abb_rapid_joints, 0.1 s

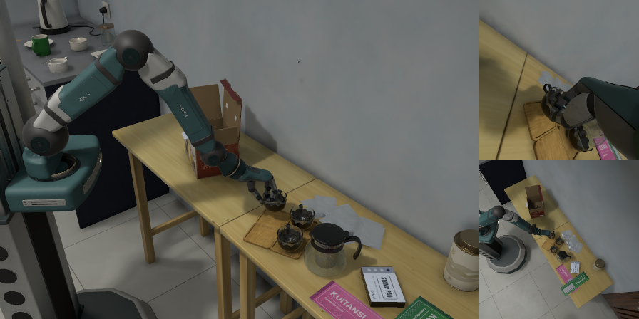R joints -3 43 112 -23 -6, 653 42 80, 21 -5 -98, 97 14 20, 0, tips 15 38 124, 21 51 125, 4 54 125. Torso joints 612. Base. Camera 550 -1075 923, 2 85 -53, 100 -3 -1
MoveAbsJ [-2.9,43.1,111.9,-23.5,-6.2], vmax, fine, tool0;
g_MoveTo 0.0;
Set_thumb [14.9,38.5,123.9];
Set_index [21.0,50.6,125.4];
Set_middle [3.9,54.2,125.3];
Set_torso [611.9];
Set_base [0.0,0.0,0.0];

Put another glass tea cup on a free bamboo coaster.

MoveAbsJ [-2.9,46.4,111.0,-25.9,-6.2], vmax, fine, tool0;
Set_thumb [19.8,62.7,113.8];
Set_index [19.2,32.7,116.5];
Set_middle [4.5,45.6,121.0];
